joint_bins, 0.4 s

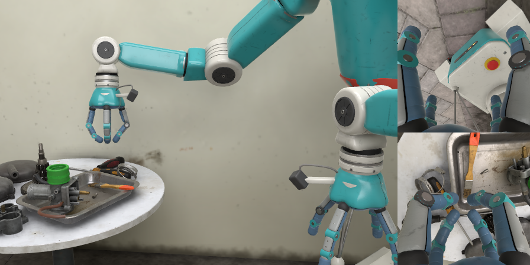R joints 16 49 34 73 52 -98 -1, 388 -655 126, 13 15 -98, 88 -48 4, 22, tips 0 -18 121, 15 0 121, 0 17 121, -17 0 121. L joints 77 10 -92 99 -124 82 21, 288 -40 67, 0 1 -100, 0 -100 -1, 126, tips 0 73 123, 73 0 123, 0 -73 123, -73 0 123. Torso joints 113. Camera 831 262 396, -60 -76 -25, -78 62 0

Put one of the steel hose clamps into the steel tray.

107 119 164 122 137 125 136 43 128 128 129 130 128 129 128 129 129 127 128 129 128 128 128 128 128 128 128 255 128 128 128 128 128 128 128 128 128 128 128 128 128
